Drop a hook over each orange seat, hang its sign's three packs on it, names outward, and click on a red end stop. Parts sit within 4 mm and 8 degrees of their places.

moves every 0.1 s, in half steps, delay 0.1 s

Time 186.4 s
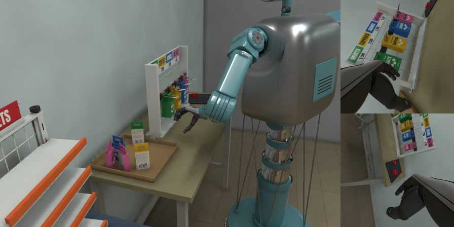C524 R654640693494585552400497494024t515520624i515574626m506543574e726548647 L508654557437578502550543425066t515494625i524413626m506412625e540596471

L451484417498460502500e491468483
L451478421498460500500e487468487
L448474425498460498500e485466489
L446472427498460496500
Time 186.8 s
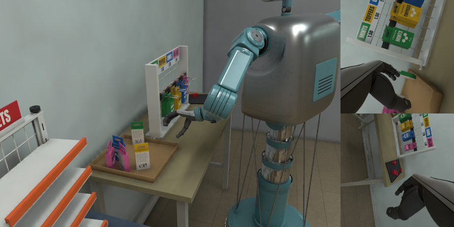C524 R654640693494585552400497494024t515520624i515574626m506543574e726548647 L497650539438577485568543441066t515494625i524413626m506412625e539588467

L446470429498460496500
L444468433499460494500
L443466437501462490500
L443466441503462488500
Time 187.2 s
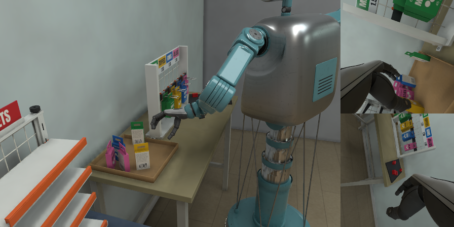C524 R654640693494585552400497494024t515520624i515574626m506543574e726548648 L486644523447579468583541463066t515494625i524413626m506412625e536581465

L443468445505462488500e519504490
L444472449507464489500e524522496
L448480453509466487500e520532504
L453492462511468485500e505530510
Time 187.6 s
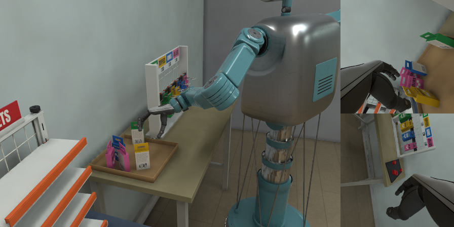C524 R654640693494585552400497494024t515520624i515574626m506543574e726548648 L474637511464584460593534488066t515494625i524413626m506412625e539580463

L460502470511470485500e489520515
L473510484511476489500
L487512493509484491500
L496510498
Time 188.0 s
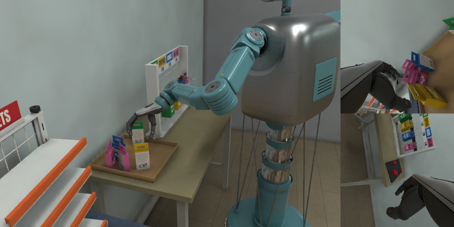C524 R654640693494585552400497494024t515520624i515574626m506543574e726548647 L467638505482590461597524511066t515494625i524413626m506412625e538584465

hold
hold
hold
L500516500
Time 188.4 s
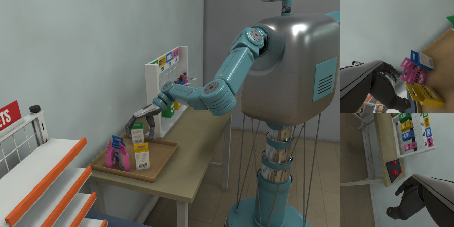C524 R654640693494585552400497494024t515520624i515574626m506543574e726548647 L466639505486592462597521515066t515494625i524413626m506412625e537585466

L500534498
L500550498502498500500
L500560500e497518512
L500560500e495516514
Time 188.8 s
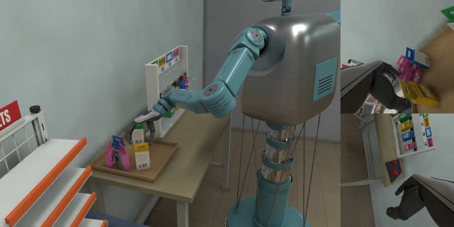C524 R654640693494585552400497494024t515520624i515574626m506543574e726548648 L466647504486592463597521516066t515494625i524413626m506412625e537587467

L500552500t500498500i500502500m500502500
L500542502i500501500
L502532500t500495500i500502500m500503500
L500518500t500499500i500500499m500501500
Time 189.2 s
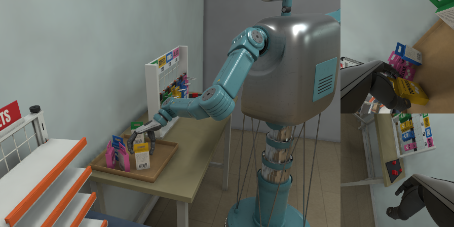C524 R654640693494585552400497494024t515520624i515574626m506543574e726548648 L466657504486592463597521515064t515493625i524414626m506414625e537591470

L500506500t500496500i500503500m500503500
Lt500501500i500501500m500500499
Lt500499500i500504501m500503500
Lt500496500i500505500m500505500
Lt500496500
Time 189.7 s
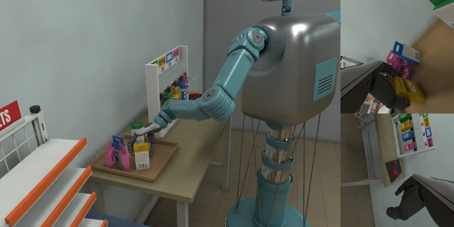C524 R654640693494585552400497494024t515520624i515574626m506543574e726548648 L466659505486592463597521515060t515490625i524416625m506416625e537592470

Lt500500499i500500499m501500500
Lt500496500i500501500m500501500
Lt500495500
Lt500493500i500503500m500503499
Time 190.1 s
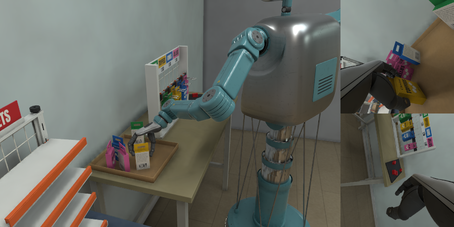C524 R654640693494585552400497494024t515520624i515574626m506543574e726548648 L466659505486592463597521515057t515490624i524418625m507418625e537592470

hold
hold
L500480500m500503500
L500456500500502500500
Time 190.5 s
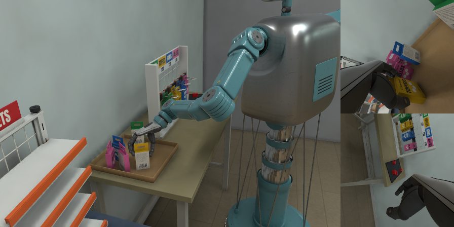C524 R654640693494585552400497494024t515520624i515574626m506543574e726548648 L466658505486592463597521515056t515489624i524419625m507418625e537592470

L502434500505508494500
L508422503507518487500
L517428512509528485500
L527444518507534487500e543486472
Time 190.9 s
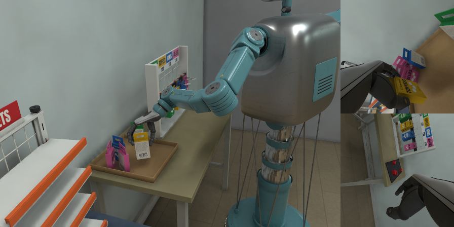C524 R654640693494585552400497494024t515520624i515574626m506543574e726548648 L468644505488594468599515507055t515489624i524419625m507418625e539585465

L536466525505536490500e554516483
L541486532502538496500e557532493
L547502542500540500500e555532495
L548512548500540504500e543516494
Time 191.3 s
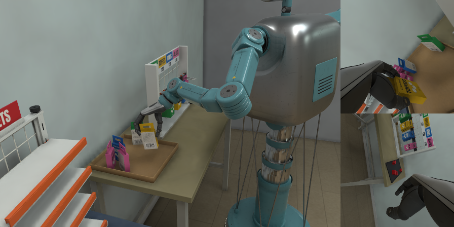C524 R654640693494585552400497494024t515520624i515574626m506543574e726548648 L475638511486596474598509480055t515489624i524419625m507418625e549586461

L552520553499538508500e533504493
L553526555499538510500
L553526559501538508500
L551526561503538508500
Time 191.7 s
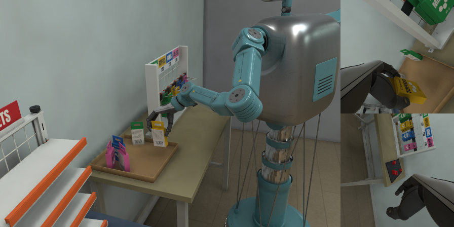C524 R654640693494585552400497494024t515520624i515574626m506543574e726548647 L486643523473594479587515453055t515489624i524419625m507418625e557589460

L551524565503538508500
L550522567503540508500
L550520569505540506500e500506504
L550518571506540505500t501495500m499503499e488504505
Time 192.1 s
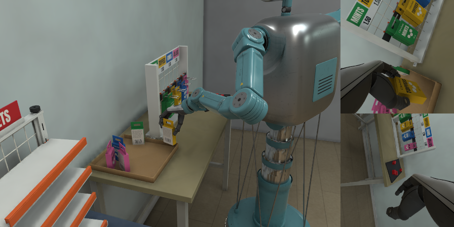C524 R654640693494585552400497494024t515520624i515574626m506543574e726548648 L496647537463592490569521431055t515489624i524419625m507418625e561591460

L548512572506540503500e479506508
L548508574504540502500e469506511
L548502574504538500500e455502514
L548498576504540498500
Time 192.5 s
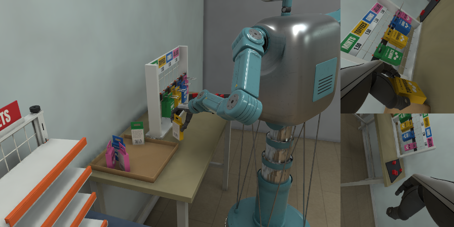C524 R654640693494585552400497494024t515520624i515574626m506543574e726548648 L507650553459591505546525415055t516489625i524419625m506419625e557593462

L545492580502540496500
L543488582500540496500
L543482582498540496500
L539478580496540496500
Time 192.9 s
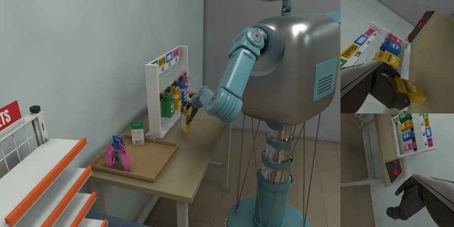C524 R654640693494585552400497494024t515520624i515574626m506543574e726548648 L516648571464592517520525405055t516489625i524419625m506419625e543593468

L535472577496540496500
L529468577496540498500
L522464574496540500500
L512464569496540500500
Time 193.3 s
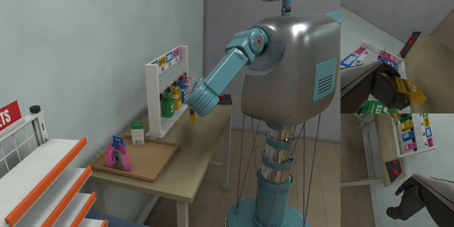C524 R654640693494585552400497494024t515520624i515574626m506543574e726548648 L524642588471593523492522403055t516489625i524419625m506419625e526592480

L501466560498538502500
L490472551500536504500
L481480536504530504500
L476488524506522505500
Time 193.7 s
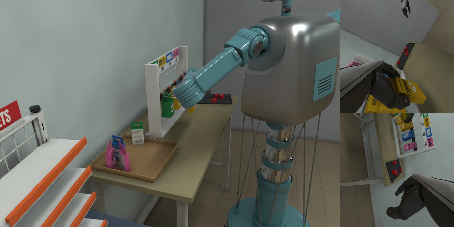C524 R654640693494585552400497494024t515520624i515574626m506543574e726548648 L524636600475593529466520408055t516489625i524419625m506419625e515590493

L483496511504512502500
Lt499494500m501502500
hold
hold
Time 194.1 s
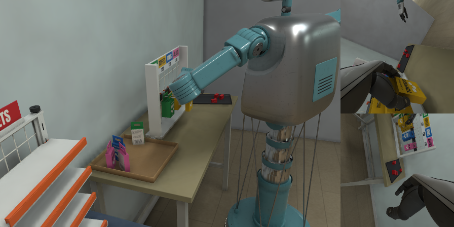C524 R654640693494585552400497494024t515520624i515574626m506543574e726548648 L521635602476591533459521411055t516489625i524419625m506419625e512587495

L490498505498500500500
L477496510
L473496512498500500500
L477498510
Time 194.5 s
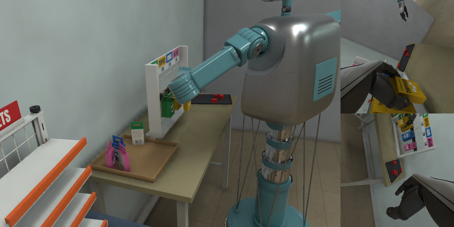C524 R654640693494585552400497494024t515520624i515574626m506543574e726548648 L518634603477592532459520411055t515489625i524419625m507419625e511586496

L477500508
L477502508
L479502508
L483502507
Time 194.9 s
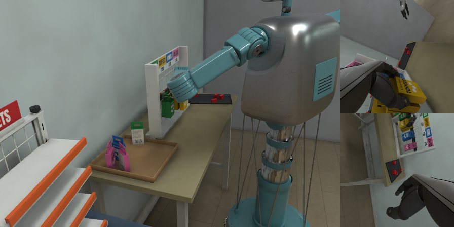C524 R654640693494585552400497494024t515520624i515574626m506543574e726548648 L513635605477592531459520411055t515489625i524419625m507419625e510586498

hold
hold
L500500500
hold
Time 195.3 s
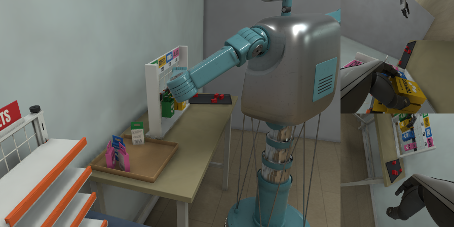C524 R654640693494585552400497494024t515520624i515574626m506543574e726548648 L512635606477592532459520411055t515489625i524419625m507419625e510586499

Lt501495499
Lt500498500i500501500m500501500
Lt500501500i500499500m500499500
hold
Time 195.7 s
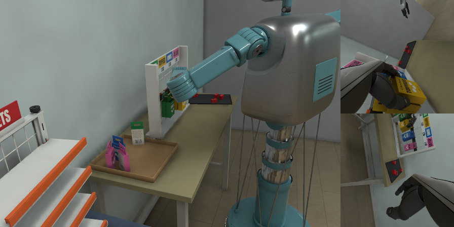C524 R654640693494585552400497494024t515520624i515574626m506543574e726548648 L512635606477592532459520411056t515490624i524419625m507418625e510586499

Lt500501500i500498500m500498500
Lt500502500i500497500m500497500
Lt500504500i500496500m500496500
Lt500505500i500494500m500494500
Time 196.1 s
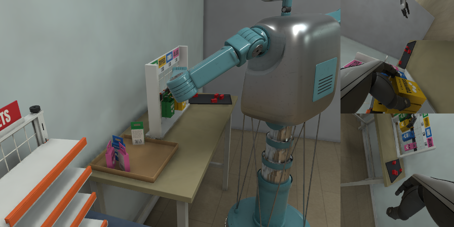C524 R654640693494585552400497494024t515520624i515574626m506543574e726548648 L512635606477592532459520411061t515492625i524416625m507416625e510586499

Lt500503500
hold
hold
hold
L521496492
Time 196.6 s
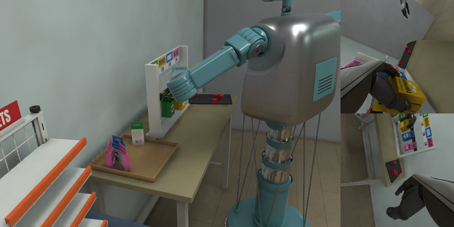C524 R654640693494585552400497494024t515520624i515574626m506543574e726548648 L512635606477592532459520411069t515495625i524411625m507411625e510586499

L542490484t500502500i499499500m499499500
L561482473502500496500
L564474461503498492500t500501500i500499500
L536464437505490486500
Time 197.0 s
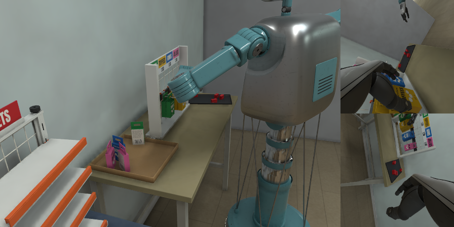C524 R654640693494585552400497494024t515520624i515574626m506543574e726548648 L521632602478592532459522411071t515497625i523410625m506410625e511585496

L499454420508484483500
L475460422505482484500
L468470435503482488500
L467476441501484490500
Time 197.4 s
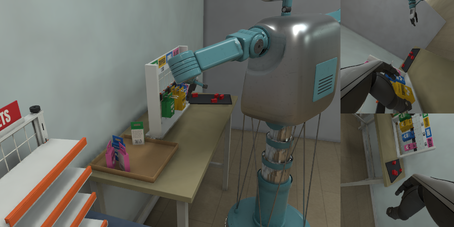C524 R654640693494585552400497494024t515520624i515574626m506543574e726548648 L521624586484593534472529408072t515497625i524410625m506410625e511564482

L462480434499482488500
L454482428499478488500
L447486421499474488500
L439490416497470488500
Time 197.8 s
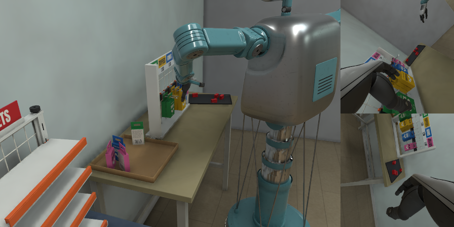C524 R654640693494585552400497494024t515520624i515574626m506543574e726548648 L512619572486594532488530406072t515497625i524410625m506410625e516542477

L431492414497468486500
L427496413497468486500
L425500417495468486500
L423504421495468486500
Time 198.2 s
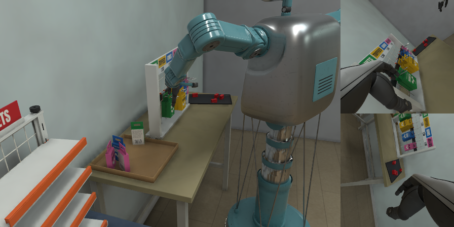C524 R654640693494585552400496494024t515520624i515574626m506543574e726548648 L498618554489595528513529405072t515497625i524410625m506410625e527535468

L418508425497468486500
L416512428497466486500
L414516432495466486500
L409520438497466488500
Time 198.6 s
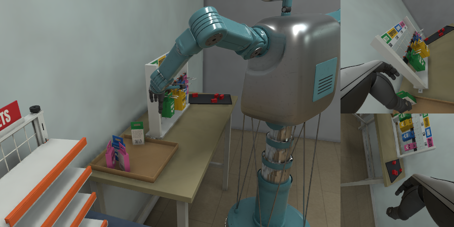C524 R654640693494585552400497494024t515520624i515574626m506543574e726548648 L480620538494597523538524411072t515497625i524410625m506410625e528531468

L407524444497466488500
L404526449499466486500e466526521
L404532455499464486500
L403536461497464488500
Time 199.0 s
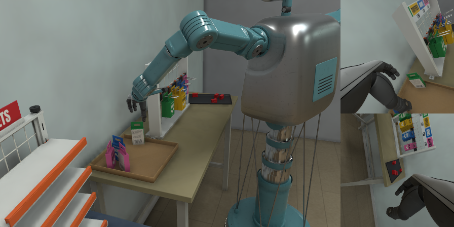C524 R654640693494585552400497494024t515520624i515574626m506543574e726548648 L460625526499598521561518423072t515497625i524410625m506410625e522533473

L410542472497464490500
L419548483497464490500
L439548489497468492500
L464542495497476494500
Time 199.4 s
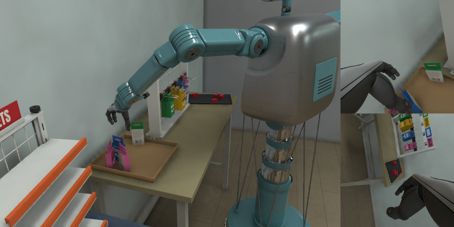C524 R654640693494585552400497494024t515520624i515574626m506543574e726548648 L443634520503598520580510441072t515497625i524410625m506410625e513544480

L484528501496484498500
L494512501
hold
hold
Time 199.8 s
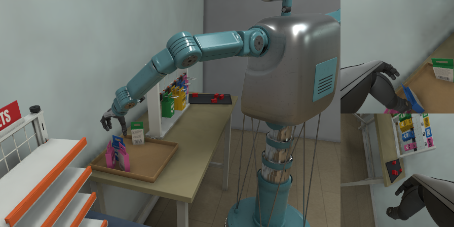C524 R654640693494585552400497494024t515520624i515574626m506543574e726548648 L439639520503598518586507449072t515497625i524410625m506410625e511549482

L500500500500500500500
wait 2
L502516500
L502532502
L500550502
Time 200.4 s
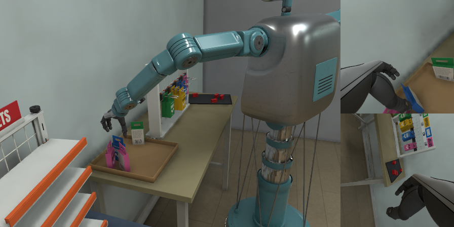C524 R654640693494585552400497494024t515520624i515574626m506543574e726548648 L440641520503598518586507449072t515497625i524410625m506410625e511550482

L498558500
L500558498
L500548500t500498500i500503500m500503500
L500540500t500496500i500505500m500505500
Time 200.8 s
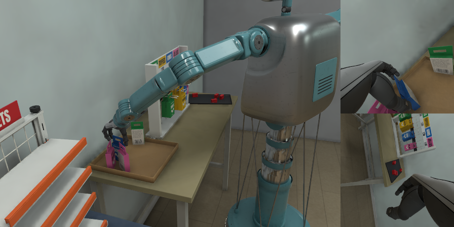C524 R654640693494585552400497494024t515520624i515574626m506543574e726548648 L439652520503598518586507449072t515496625i524410625m506410625e513564481

L500532500
L500518502t500500499i500501500m501500500
Lt500497500i500502500m500502500
Lt500499500i500501500m500501500
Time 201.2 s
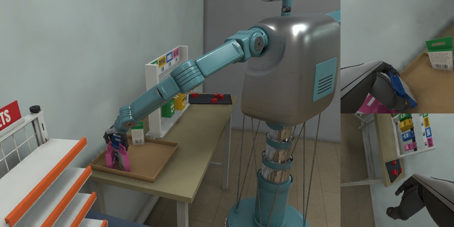C524 R654640693494585552400497494024t515520624i515574626m506543574e726548648 L439658520503598518586507449065t515494624i524414625m506414625e514572482

Lt500497500i500502500m500502500
Lt500495500i500503500m500503500
Li500505500m500505500
Lt500495500i500505500m500505500
Lt500501500i500501500m500505500
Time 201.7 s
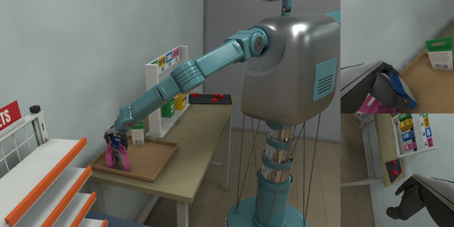C524 R654640693494585552400497494024t515520624i515574626m506543574e726548648 L440658520503598518586507449056t515489624i524418625m506418625e514572482

Lt500497500i500501500m500501500
Lt500494500i500502500
Lt500493500
Lm500502500
Li499503500
hold
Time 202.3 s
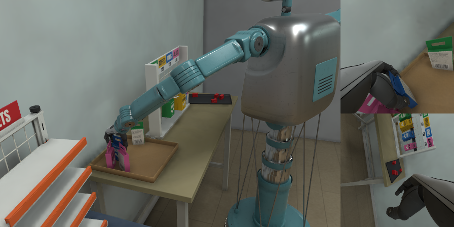C524 R654640693494585552400497494024t515520624i515574626m506543574e726548648 L440658520503598518586507449054t515488625i524419625m506418626e514572482

L500496498
L500480498
L500458500
L503432506500510498500
L511416515498522496500
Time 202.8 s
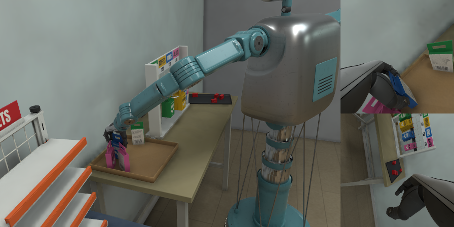C524 R654640693494585552400497494024t515520624i515574626m506543574e726548648 L440654520503598518586507449054t515488625i524419625m506419626e513567481

L524416524499530494500
L535428531499536494500e495426512
L545442532501538494500
L550456530503540494500
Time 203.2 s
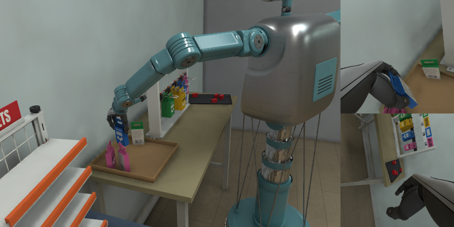C524 R654640693494585552400497494024t515520624i515574626m506543574e726548648 L444637525510598516574504433054t515488625i524419625m506419626e510549483

L554466529504540496500
L556474529504538496500
L556478527506538497500
L558484523506540499500
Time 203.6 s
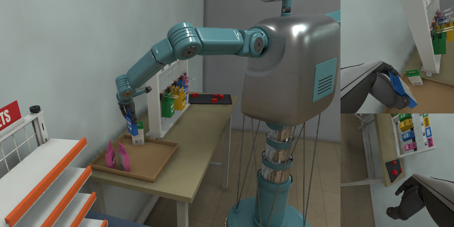C524 R654640693494585552400497494024t515520624i515574626m506543574e726548647 L456629531516598514552504415054t515488625i524419625m506419626e512542483

L558488521506540499500
L559490519506538501500
L559492517508538501500
L557494517508538501500
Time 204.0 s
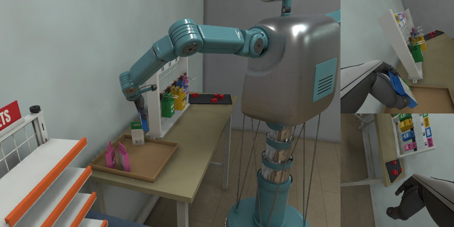C524 R654640693494585552400497494024t515520624i515574626m506543574e726548647 L468626535520597513525507404054t515488625i524419625m506419626e513539482

L557496515508538503500
L557498515508538503500
L557498513508538503500
L555500513508538505500
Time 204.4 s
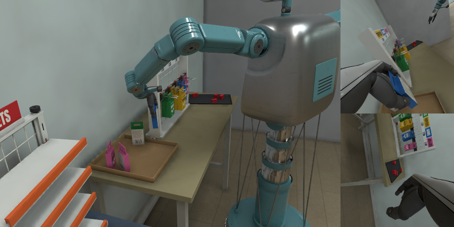C524 R654640693494585552400497494024t515520624i515574626m506543574e726548647 L481625539522597512497513401054t515488625i524419625m506419626e513539481

L553500513508538505500
L553500515510538505500
L553502515509538507500
L551504512509538507500
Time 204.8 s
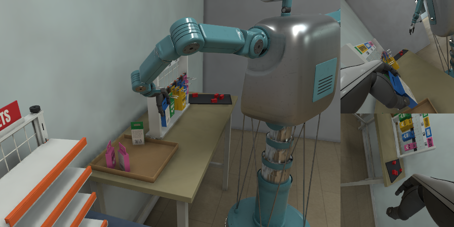C524 R654640693494585552400497494024t515520624i515574626m506543574e726548647 L492625542522597512469519407054t515488625i524419625m506419626e513539481

L549504514509536507500
L549504514509536509500
L549504516509536509500
L547504516509536509500
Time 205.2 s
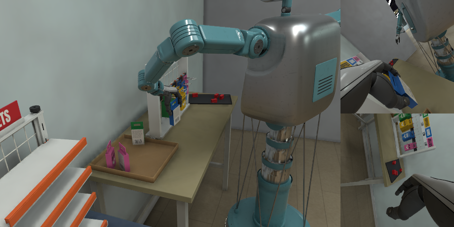C524 R654640693494585552400497494024t515520624i515574626m506543574e726548647 L503626544519597513444522420054t515488625i524419625m506419626e513540481

L545504516509536509500
L543504518511536509500
L542506520511536509500
L540506520509536509500
